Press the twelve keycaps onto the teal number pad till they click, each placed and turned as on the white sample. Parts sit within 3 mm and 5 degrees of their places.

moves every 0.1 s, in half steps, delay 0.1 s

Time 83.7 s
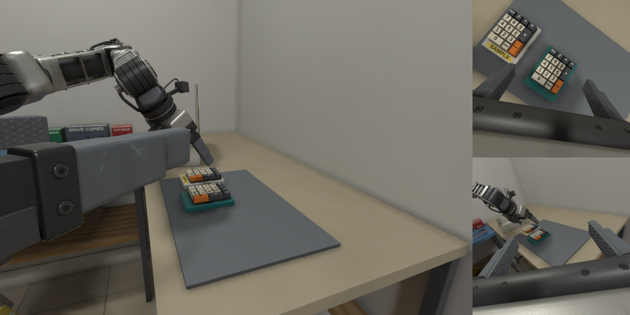C516 R478508289535507593594500465110e425568232 L477540390543582537565500424110e416484431

L501484496500510500500
L501494499
hold
hold
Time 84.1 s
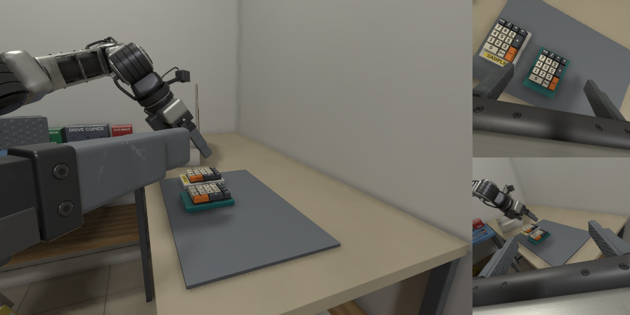C516 R478508289535507593594500465110e425568232 L477536389546582534559500420110e415483432

hold
hold
hold
hold
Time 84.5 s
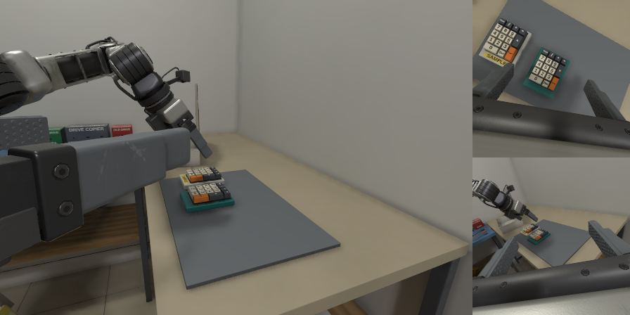C516 R478508289535507593594500465110e425568232 L477536389546582534560500420110e415483432

hold
hold
hold
hold
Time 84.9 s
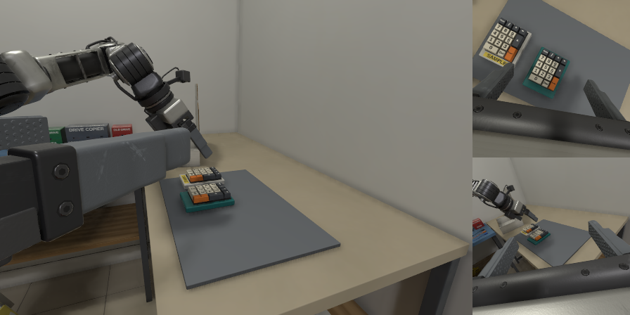C516 R478508289535507593594500465110e425568232 L477536389546582534560500420110e415483432

done
